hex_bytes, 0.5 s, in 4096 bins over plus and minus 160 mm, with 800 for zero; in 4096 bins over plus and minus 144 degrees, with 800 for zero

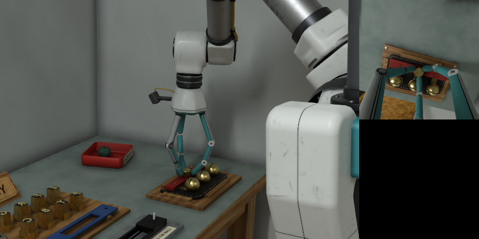R 29 492 1322, 0 100 0, 67 0 74, 22, tips 0 -18 200, 14 8 200, -15 10 199. Base. Camera 534, 1 27 96, 100 -3 0

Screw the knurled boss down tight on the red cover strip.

7FD7FE8077FA802B16FB380088C7BE73A7997988C27827A9800800800
